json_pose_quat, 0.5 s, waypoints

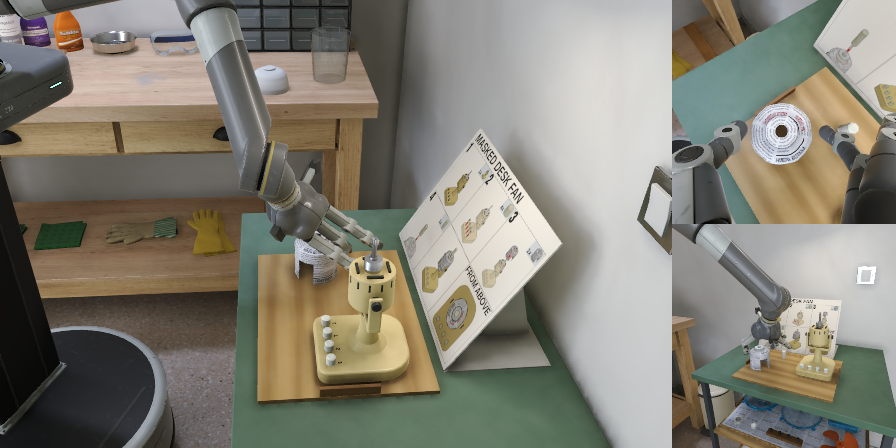R 690 119 95, 16 55 -82, 96 -28 0, 98, tips 0 -62 176, 30 124 157, 0 59 178, -30 125 157. Camera 1005 -856 797, -23 81 -55, 96 29 3
{"arm": {"position": [0.690, 0.119, 0.095], "rotation": [0.180, -0.765, -0.571, -0.237], "gripper": 0.098, "thumb": [0.000, -0.062, 0.176], "index": [0.030, 0.124, 0.157], "middle": [0.000, 0.059, 0.178], "ring": [-0.030, 0.125, 0.157]}}

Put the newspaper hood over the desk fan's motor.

{"arm": {"position": [0.690, 0.119, 0.081], "gripper": 0.099, "thumb": [0.000, -0.063, 0.176], "index": [0.030, 0.125, 0.157], "middle": [0.000, 0.060, 0.178], "ring": [-0.030, 0.124, 0.157]}}
